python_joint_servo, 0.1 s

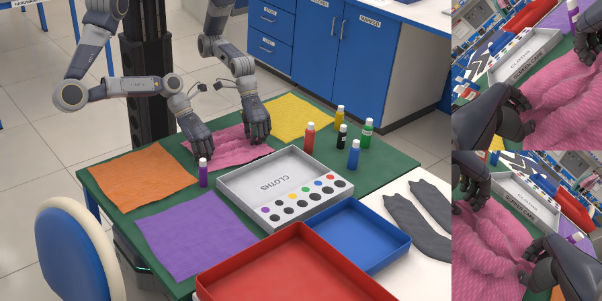R joints 57 44 -131 112 -6 -69 83, 357 -72 15, 2 5 -100, 99 10 3, 23, tips 15 31 123, 21 67 125, 4 73 125, -13 67 122, -27 69 110. L joints -7 -17 -8 111 -3 -55 5, 379 104 15, 2 -5 -100, -98 19 -3, 22, tips 16 -32 123, 21 -67 125, 4 -71 125, -12 -66 122, -27 -68 109. Torso joints 635. Base. Camera 1476 -794 958, -66 48 -57, 58 81 0
right.servo_j([0.999, 0.774, -2.290, 1.949, -0.110, -1.208, 1.456])
right.gripper.move(0.023)
right.move_thumb(0.015, 0.031, 0.123)
right.move_index(0.021, 0.067, 0.125)
right.move_middle(0.004, 0.073, 0.125)
right.move_ring(-0.013, 0.067, 0.122)
right.move_little(-0.027, 0.069, 0.110)
left.servo_j([-0.117, -0.290, -0.148, 1.936, -0.048, -0.967, 0.085])
left.gripper.move(0.022)
left.move_thumb(0.016, -0.032, 0.123)
left.move_index(0.021, -0.067, 0.125)
left.move_middle(0.004, -0.071, 0.125)
left.move_ring(-0.012, -0.066, 0.122)
left.move_little(-0.027, -0.068, 0.109)
torso.move(0.635)
base.move(0.000, 0.000, 0.000)

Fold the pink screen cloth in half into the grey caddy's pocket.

right.servo_j([1.000, 0.774, -2.293, 1.945, -0.101, -1.207, 1.456])
right.gripper.move(0.026)
right.move_thumb(0.015, 0.031, 0.124)
right.move_middle(0.004, 0.072, 0.126)
right.move_ring(-0.013, 0.066, 0.121)
right.move_little(-0.027, 0.068, 0.109)
left.servo_j([-0.116, -0.291, -0.148, 1.930, -0.046, -0.974, 0.086])
left.gripper.move(0.027)
left.move_thumb(0.015, -0.026, 0.125)
left.move_index(0.021, -0.069, 0.125)
left.move_middle(0.004, -0.070, 0.125)
left.move_ring(-0.012, -0.068, 0.122)
left.move_little(-0.028, -0.070, 0.109)
